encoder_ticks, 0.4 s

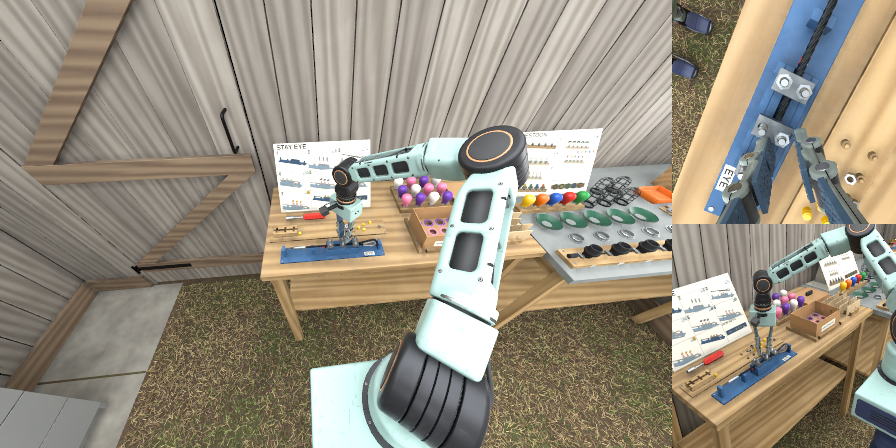R joints 38 62 62 100 -63 60 98, 541 31 82, 1 0 -100, 78 63 1, 22. Torso joints 438. Base. Camera 0 126 724, 68 -8 -73, -12 -99 0
2485,2751,2755,3183,1328,2736,3163,22,438,0,0,2048

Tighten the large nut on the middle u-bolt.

2499,2812,2819,3171,1264,2799,2638,17,439,0,0,2048
